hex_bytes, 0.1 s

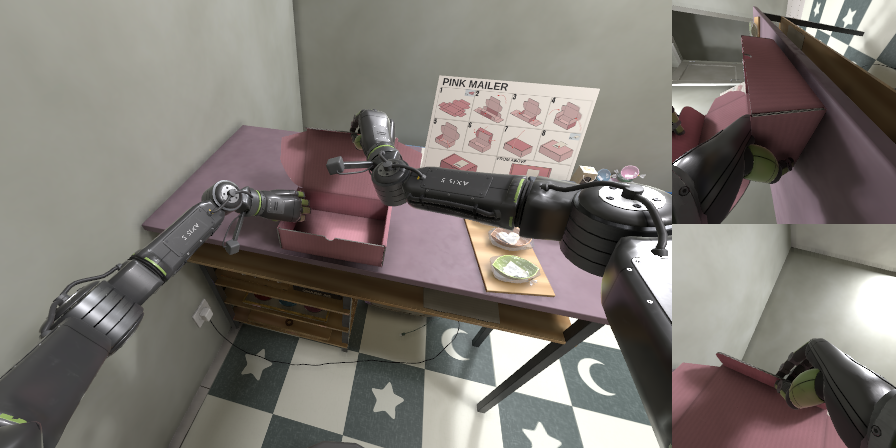R 45 333 631, -26 55 79, 10 -80 59, 0, tips 16 43 122, 20 55 124, 0 55 126, -13 56 123, -27 55 109. L -113 543 585, 11 70 71, -99 0 15, 6, tips 16 -40 124, 20 -61 125, 4 -62 124, -13 -63 122, -27 -62 109. Base. Head 3 46. Camera 1369, 0 70 71, 100 0 0

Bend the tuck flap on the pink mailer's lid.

8038057FB800800800FFF8008008007FC811806800800800800800800800800800800800800800800800FFF8008008008008008008008008008008008007F47F7802800800800800800
